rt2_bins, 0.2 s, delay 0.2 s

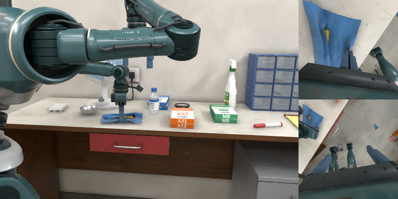R 380 -172 394, 0 0 -100, 0 -100 0, 110. L 483 38 131, -1 -1 -100, -69 -72 1, 2. Base. Camera -247 -827 469, 71 67 -22, 69 -72 1

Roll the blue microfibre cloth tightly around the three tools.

0 128 128 128 128 128 128 0 138 138 135 122 134 128 247 128 128 128
